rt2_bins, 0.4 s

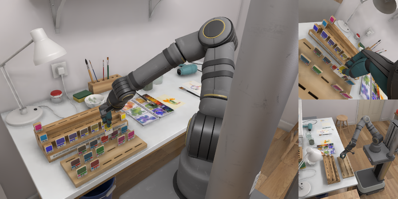R 482 24 136, -1 0 -100, 100 -1 -1, 0, tips 12 33 104, 17 44 106, 3 46 105. Base. Camera -129 366 634, 64 -59 -49, -67 -75 2

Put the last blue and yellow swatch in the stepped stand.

0 185 82 134 128 128 128 254 128 128 128 128 128 128 128 128 128 128 128 128
